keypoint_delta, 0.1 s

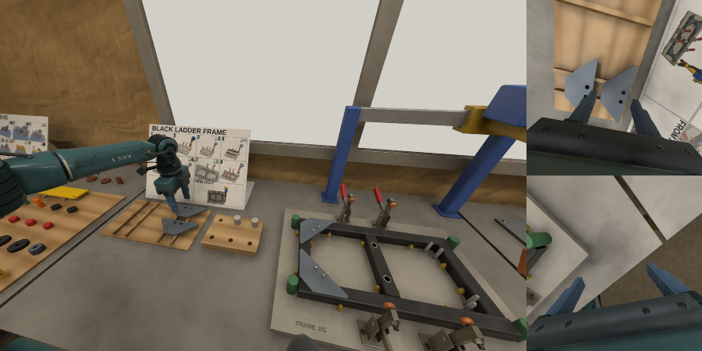R 518 389 -23, 0 100 1, 76 0 -65, 110. L -285 408 463, 0 100 -1, 18 1 98, 60. Base. Camera 462, 0 54 84, 100 0 0

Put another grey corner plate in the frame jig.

R500500500 L501505501 B500500500
